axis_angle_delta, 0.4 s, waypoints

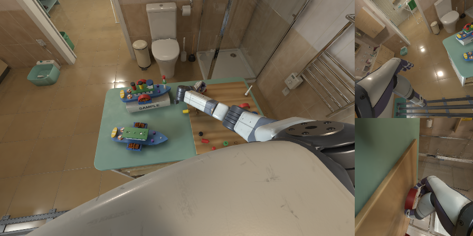R 571 -419 22, -34 -75 -57, 91 -41 0, 42, tips 15 8 124, 15 87 125, 7 43 73, -10 40 65, -21 39 59. L 338 506 532, 0 0 -100, -100 0 0, 96, tips 15 12 123, 21 -106 124, 4 -106 125, -13 -107 122, -28 -104 102. Base. Head -23 60. Camera 111 -26 707, 46 -19 -87, -39 -92 0

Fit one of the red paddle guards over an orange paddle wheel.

right position: 0.0 0.0 0.3; gripper: 2.5; thumb: 0.2 2.2 -0.3; index: 0.2 -2.3 -0.2; middle: 0.0 0.0 -0.5; ring: 0.0 0.0 -0.5; little: 0.2 0.0 -0.4
left position: 0.0 0.0 0.0
base: 0.0 0.0 0.0
head: 0.1 0.0
